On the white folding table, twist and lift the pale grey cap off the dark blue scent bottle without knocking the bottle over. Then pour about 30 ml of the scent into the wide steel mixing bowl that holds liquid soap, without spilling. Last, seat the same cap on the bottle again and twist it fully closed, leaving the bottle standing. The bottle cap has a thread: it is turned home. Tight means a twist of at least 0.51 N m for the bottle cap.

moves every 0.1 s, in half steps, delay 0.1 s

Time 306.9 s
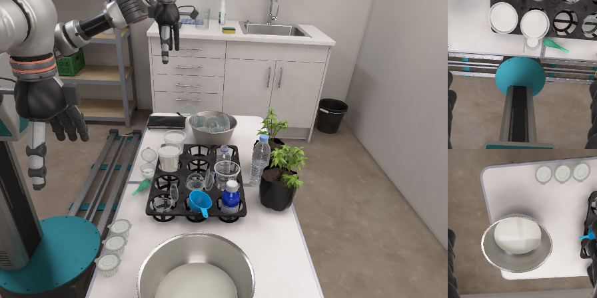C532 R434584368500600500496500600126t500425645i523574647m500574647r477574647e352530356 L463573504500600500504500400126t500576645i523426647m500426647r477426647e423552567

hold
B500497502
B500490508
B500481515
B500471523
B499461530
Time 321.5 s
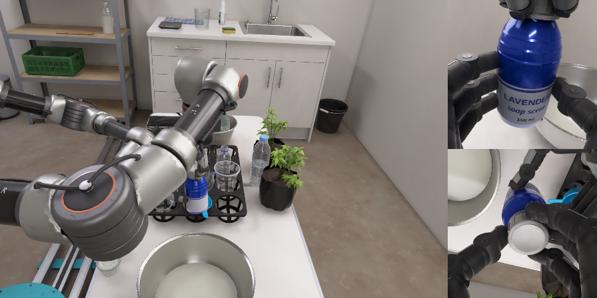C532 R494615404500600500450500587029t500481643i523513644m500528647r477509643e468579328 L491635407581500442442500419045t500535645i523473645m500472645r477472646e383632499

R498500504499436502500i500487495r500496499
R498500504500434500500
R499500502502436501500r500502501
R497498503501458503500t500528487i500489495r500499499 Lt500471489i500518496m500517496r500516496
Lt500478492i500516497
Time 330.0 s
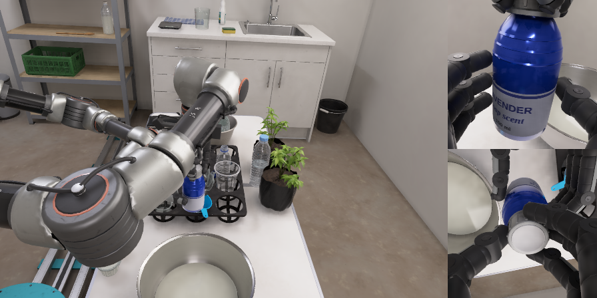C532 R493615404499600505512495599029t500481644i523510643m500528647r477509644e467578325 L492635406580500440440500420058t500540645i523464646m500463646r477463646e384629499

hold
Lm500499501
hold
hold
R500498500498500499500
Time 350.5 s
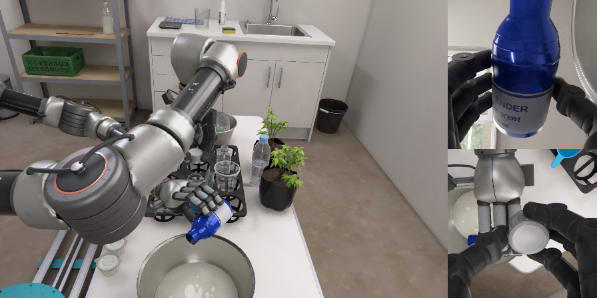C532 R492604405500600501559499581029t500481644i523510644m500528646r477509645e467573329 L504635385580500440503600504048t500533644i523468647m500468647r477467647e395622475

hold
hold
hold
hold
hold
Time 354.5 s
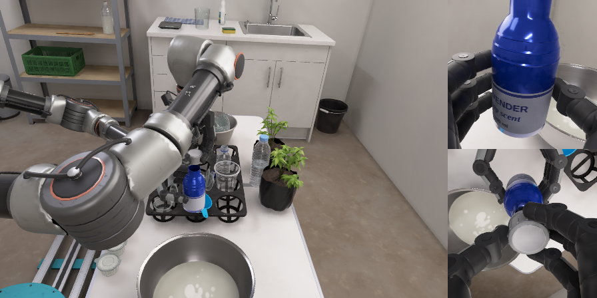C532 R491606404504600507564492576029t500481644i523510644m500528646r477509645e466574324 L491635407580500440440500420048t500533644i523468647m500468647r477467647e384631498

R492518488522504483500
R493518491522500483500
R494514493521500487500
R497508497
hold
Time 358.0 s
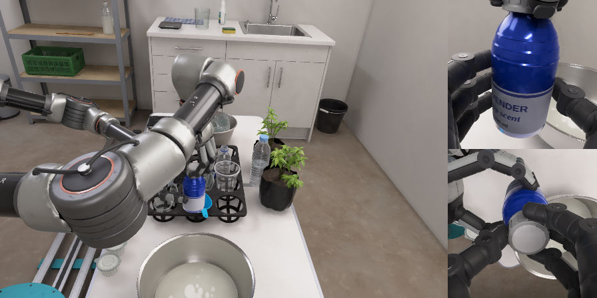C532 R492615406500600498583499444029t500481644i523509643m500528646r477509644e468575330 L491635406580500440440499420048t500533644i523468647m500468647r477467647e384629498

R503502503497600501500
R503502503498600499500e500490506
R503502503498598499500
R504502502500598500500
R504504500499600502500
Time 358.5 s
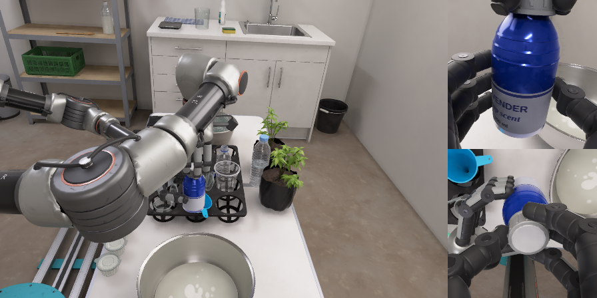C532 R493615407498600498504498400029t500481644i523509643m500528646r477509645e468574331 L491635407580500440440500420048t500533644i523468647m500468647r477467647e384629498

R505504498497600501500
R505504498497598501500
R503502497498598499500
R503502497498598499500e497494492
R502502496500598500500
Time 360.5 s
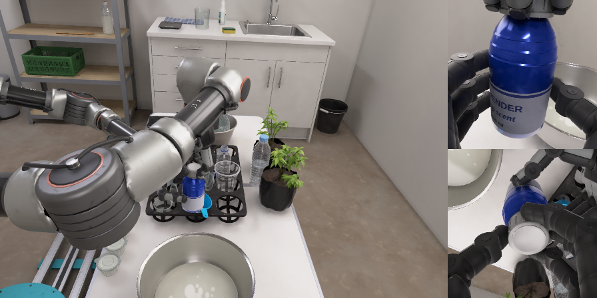C532 R493615405498600503437496577029t500481644i523508643m500528646r477511646e466571326 L491635406579500438438499421047t500531643i523467648m500466647r477466647e386625500

Lt500499500i500500501m500500501r500501500
Lt500501500i500499500m500499500r500499500
Lt500501500i500498500m500498500r500498500
Ri500493498r500500499 Lt500502500i500498499m500498499r500498500
Lt500502500i500497500m500498500r500498500
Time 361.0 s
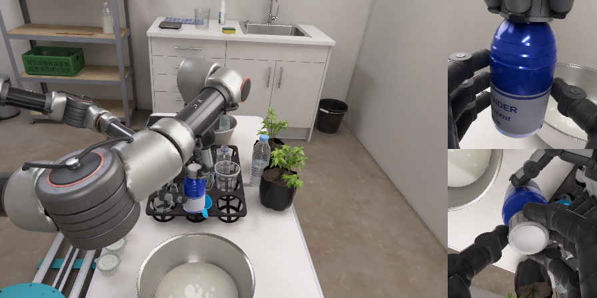C532 R494616404498600503438497579029t500481644i523510643m500528646r477509645e466571326 L491635406580500439439500420052t500534643i523464648m500464648r477463647e385628499

Lt500510501i500492499m500493499r500492499
Lt500511501
Ri500493497m500464484r500501501 Lt500509501i500495499r500495499
Lt500505501r500499500
hold
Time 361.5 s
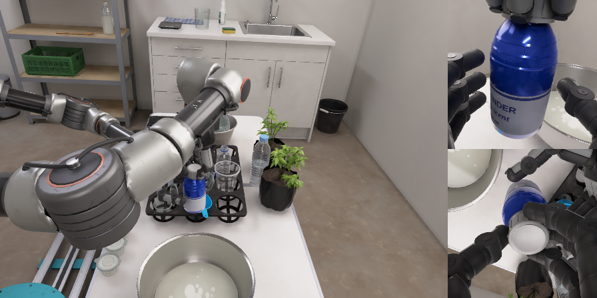C532 R494616404498600502438497579029t500481644i523510644m500528646r477510644e466571326 L491635406580500440440500420069t500544644i523457647m500457647r477457646e384630498

hold
L494500504t500505500i500495500m500495500r500495500
L485500511t500510500i500489500m500489500r500489500
L472500521t500514500i500486500m500486500r500486500
L456500534t500512500r500489500
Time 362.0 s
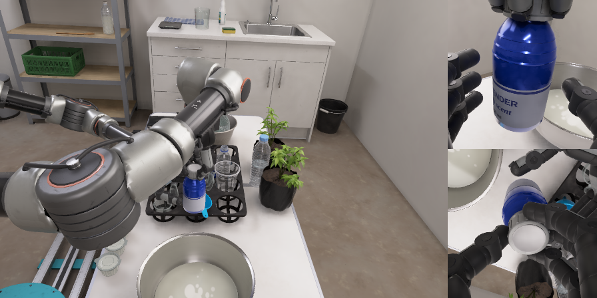C532 R494616404498600503438497579029t500481644i523510644m500528646r477510645e466571326 L488635409580500440440500420086t500552645i523448647m500448647r477448647e381634501

R503502508 L441500545
R509504519500496500500 L429500551
R522508535500490500500 L427500550e424552538
R536512554498484499500 L433498546e431536537
R547516569499480497500 L448498537e450516533
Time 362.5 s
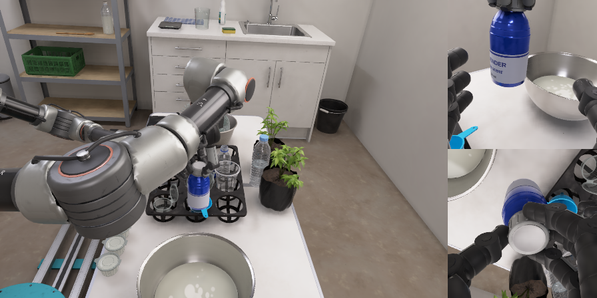C532 R498617412497600502433497574029t500481644i523510644m500528646r477510645e468571335 L470635422580500440440500420099t500559645i523443647m500443647r477442647e361649510

R554518578500478496500 L466500525e469502528
R558522584502476496500 L481500514e483498519
R560524585502476496500 L491500505e494496508
R555534581500478496500 Le500496504
R548552572500480496500
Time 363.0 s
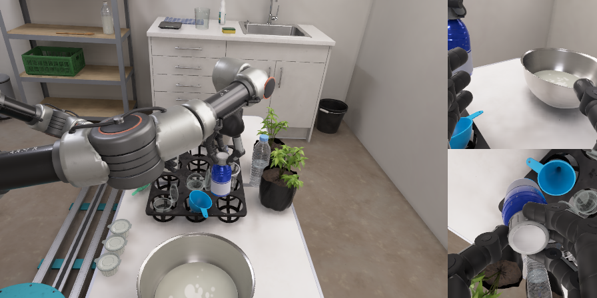C532 R514624434498600501419498558029t500481644i523510644m500528646r477510645e469575364 L465635426580500440440500420099t500559645i523443647m500443647r477442647e357650514

R539572557502484496500
R526590537502490496500
R514596519
R506590507
R502574501501498498500
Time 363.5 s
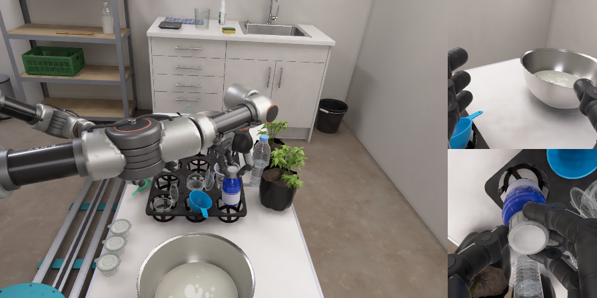C532 R520647443499600502414499551029t500481644i523510644m500528646r477510645e467588378 L465635426580500440440500420099t500559645i523443647m500443647r477442647e357650514

R501552498
R500534500
R500520500
R500512500
hold
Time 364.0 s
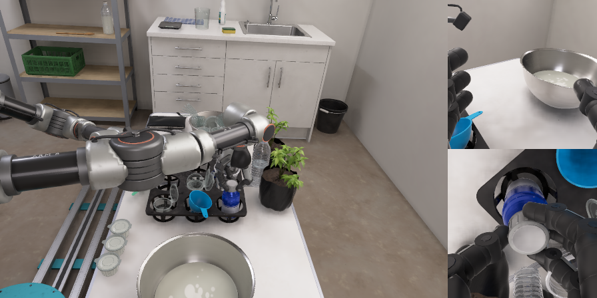C532 R520656443500600502414499551029t500481644i523509644m500528646r477510645e467592378 L465635426580500440440500420099t500559645i523443647m500443647r477442647e357650514

hold
hold
hold
R498504499t500521491i500494497m500475492r500500501
R497506501t500507498i500498499m500490498r500500501
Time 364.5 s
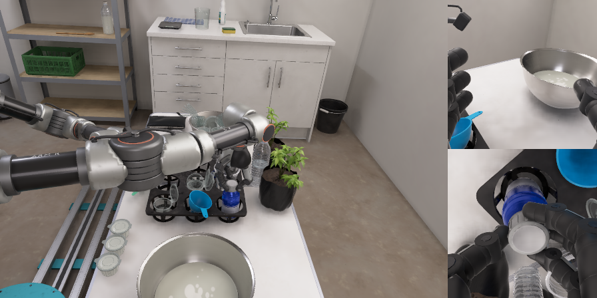C532 R520656443500600502414499551029t500481644i523509644m500528646r477509645e467592378 L465635426580500440440500420099t500559645i523443647m500443647r477442647e357650514

Rt500499500i500501500m500501500r500501500
Rt500499500i500501500m500501500r500502500
Rt500498500i500502500m500502500r500503500
Rt500498500i500503501m500502500r500504501
R498504499t500494500i500509501m500505500r500510501
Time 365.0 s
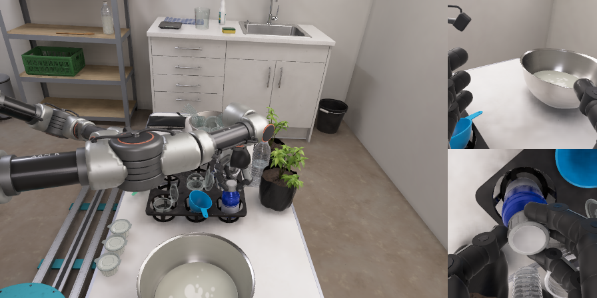C532 R520656443500600502414499551035t500478644i523511643m500531647r477510644e467592378 L465635426580500440440500420099t500559645i523443647m500443647r477442647e357650514

R497504501t500487500i500522503m500511500r500521502
Rt500483500i500532502m500515500r500534501
R497506501t500484500i500534501m500516499r500537500
R497506501i500531500m500511499r500533499
R497502501i500523499r500524498
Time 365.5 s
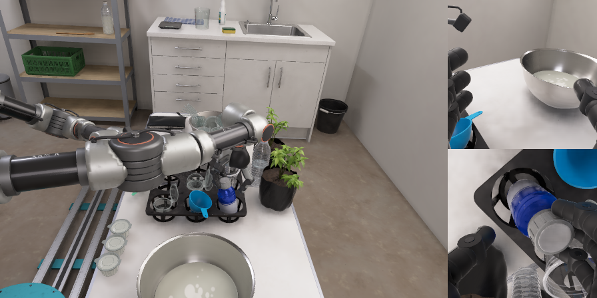C532 R519657443500600502414499551072t500461645i523546646m500551646r477546645e467592378 L465635426580500440440500420099t500559645i523443647m500443647r477442647e357650514

R497492501i500500501m500498500r500500501
R499482502i500489501m500494500r500489502
R500466500i500486501m500492500r500486502
R500450500m500493500r500490501
R500430500m500494500
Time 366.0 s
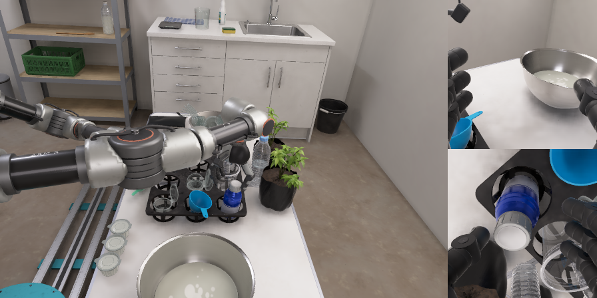C532 R519650444500600502414499551069t500459644i523542646m500546646r477542646e467589377 L465635426580500440440500420099t500559645i523443647m500443647r477442647e357650514

R500414500m500494500
R500412500
R499422502
R499444502
R500464500
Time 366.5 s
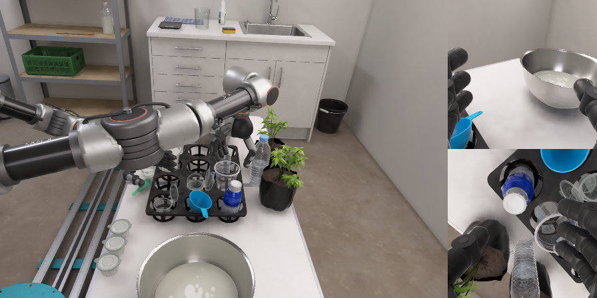C532 R519629444500600502414499551065t500458645i523540646m500541646r477540647e466578379 L465635426580500440440500420099t500559645i523443647m500443647r477442647e357650514

R501482498
hold
hold
hold
R502508501500496500500t500505500i500495500m500495500r500495500
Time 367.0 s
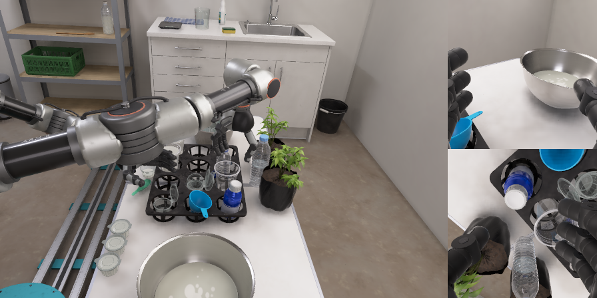C532 R519626444500600502414499551064t500458645i523540646m500541646r477540647e466577379 L465635426580500440440500420099t500559645i523443647m500443647r477442647e357650514

R502516501500490500500
R502526501498480499500i500495500m500495500r500495500
R504534500498472499500t500501500i500500501m500499500r500499500
R504540500500468500500t500509499i500496500m500495500r500495499
R504544502500466500500t500502500i500498500m500498500r500498500
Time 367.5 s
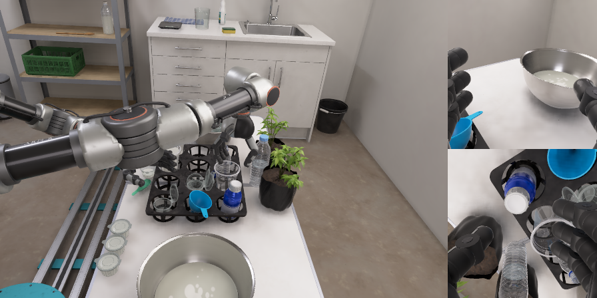C532 R520634444500600501405499532055t500463645i523536647m500536646r477535647e466581380 L465635426580500440440500420099t500559645i523443647m500443647r477442647e357650514

R504546500498464499500t500507500i500496500m500496500r500496500
R504546500498464499500t500516497i500490499m500491499r500491499
R504548502500468500500t500499500i500499500m500499500r500500501
R504548502500472500500r500502500
R503548499500482500500
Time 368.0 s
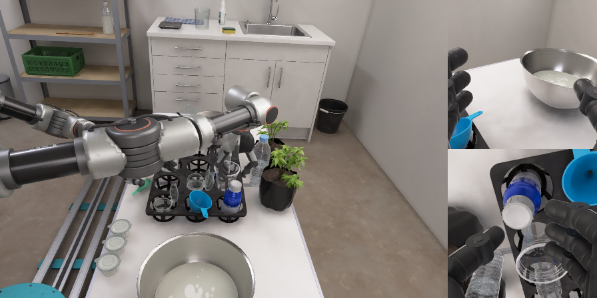C532 R521647444499600500400499501042t500470644i523531646m500531646r477531647e466588382 L465635426580500440440500420099t500559645i523443647m500443647r477442647e357650514

R503546499501492498500t500495501
R501538498
R500524500
R494512500
R487504499 L500500500
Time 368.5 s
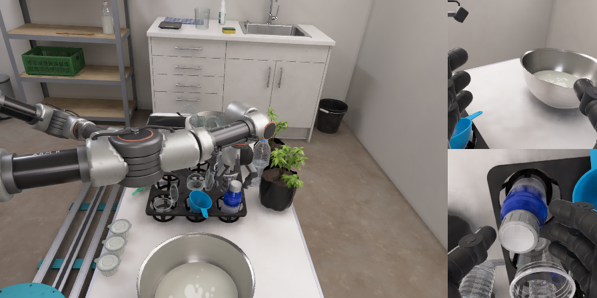C532 R521656444500600500400500497049t500465645i523533646m500532646r477533646e466592381 L465635426580500440440500420099t500559645i523443647m500443647r477442647e357650514

R486500498
R487500501
R489500500
R491500501
R494500500
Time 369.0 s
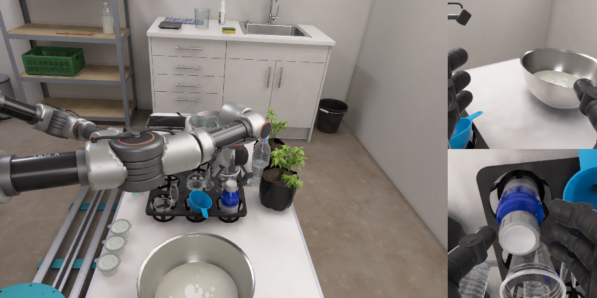C532 R517656443500600500400500497049t500465645i523533646m500532646r477533646e468592377 L465635426580500440440500420099t500559645i523443647m500443647r477442647e357650514

hold
R502500501
R504500500
R504500500
R502500501
